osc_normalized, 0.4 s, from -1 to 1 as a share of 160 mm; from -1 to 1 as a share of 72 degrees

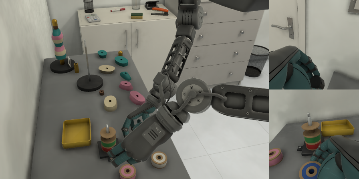R 307 50 24, 21 61 -76, 95 -32 0, 48, tips 15 15 124, 24 78 125, 6 78 125, -10 43 56. L 427 262 237, 38 -46 -81, -78 -63 -1, 24, tips 16 -26 124, 24 -65 125, 7 -66 125, -11 -43 56. Base. Camera 517 650 702, -26 -77 -58, -95 31 0

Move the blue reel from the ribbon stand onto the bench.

[0.000, 0.000, 0.000, 0.000, 0.000, 0.000, -0.37, -0.001, -0.102, 0.001, 0.001, 0.086, 0.000, 0.000, 0.085, 0.001, 0.000, -0.007, 0.023, 0.000, 0.000, 0.000, 0.000, 0.000, 0.000, 0.80, 0.000, 0.000, 0.000, 0.000, 0.000, 0.000, 0.000, 0.000, 0.000, 0.000, 0.000, 0.000, 0.000, 0.000, 0.000]
